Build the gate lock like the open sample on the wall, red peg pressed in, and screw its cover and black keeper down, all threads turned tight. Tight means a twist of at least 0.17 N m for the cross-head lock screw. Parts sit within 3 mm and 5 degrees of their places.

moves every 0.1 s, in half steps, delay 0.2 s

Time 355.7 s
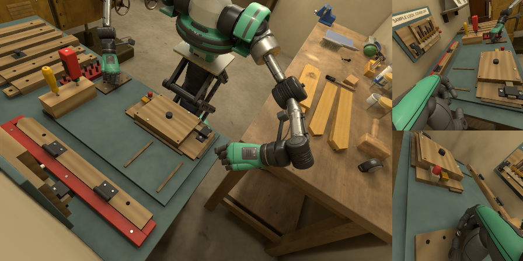C550 R439671438503599489529489405007t518531606i518562608m507543574r490540566l478539560e420594542 L555631330497593536600501505012t518472607i518434608m507456574r490460566l479461559e608603387

Rt500502500i501495500
Rt500502500i500495500
R500502500t500498500i500499499
Rt500499499i500499498m500500499r500500499l501500499
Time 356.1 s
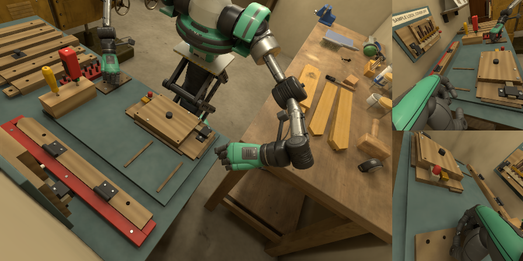C550 R439671438503599489529489405001t518534606i519557609m507543574r490540566l478539560e420594542 L555631330497593536600501505012t518472607i518434608m507456574r490460566l479461559e608603387

Rm500500498r500500497l501500498
Rt500502500i500497499m500500497l501500497
R500498500t500501501i500498500m500500497r500500497
R500492500r500501498l500501498
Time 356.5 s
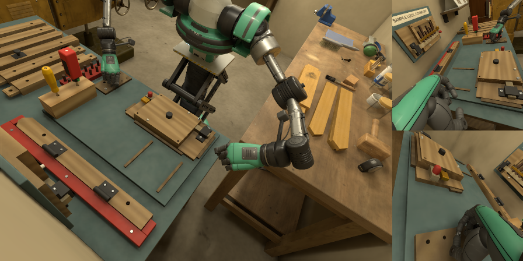C550 R439671438503599489529489405001t517534605i519556607m507543572r490540563l479539558e420594542 L555631330497593536600501505012t518472607i518434608m507456574r490460566l479461559e608603387

R500482500t500501500
R498472499t500502499i500498499
R498470499
R500480500
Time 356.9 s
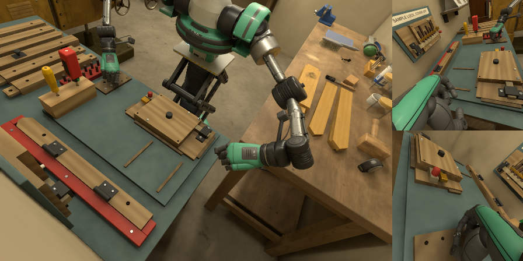C550 R439668438503599489529489405000t517534606i519556608m507543570r490541562l479540556e420593543 L555631330497593536600501505012t518472607i518434608m507456574r490460566l479461559e608603387

hold
hold
hold
R515482495500498500500
R532464490500494500500
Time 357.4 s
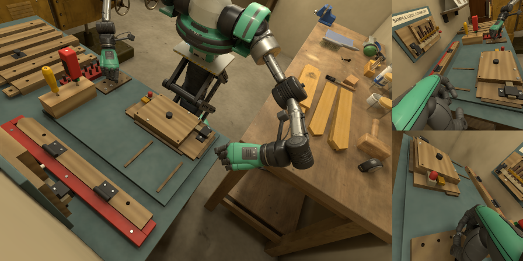C550 R439665438503599489529488405000t517535606i519556608m507543570r490541562l479540556e420592544 L555631330497593536600501505012t518472607i518434608m507456574r490460566l479461559e608603387

R553456481500490500500
R568458476500488500500
R578470474501486498500
R585484472501484498500e484520446
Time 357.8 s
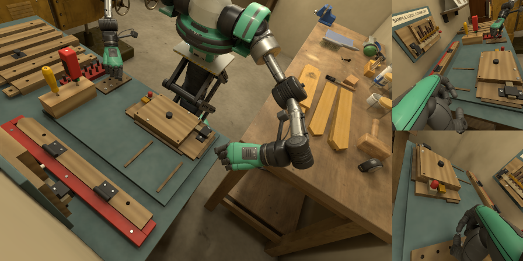C550 R448658435504599489534489407000t517535606i519556608m507543570r490541562l479540556e419593541 L555631330497593536600501505012t518472607i518434608m507456574r490460566l479461559e608603387

R588494471500484500500
R588496471500484500500
R589500474500482500500
R587502473500482500500
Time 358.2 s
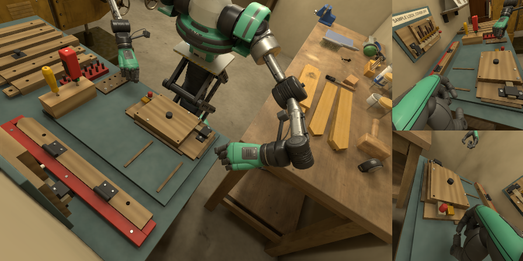C550 R466655429505599490545489411000t517535606i519556608m507543570r490541562l479540556e416599527 L555631330497593536600501505012t518472607i518434608m507456574r490460566l479461559e608603387

R586502475500484500500
R580502479498486499500
R563510485498488499500
R541516491
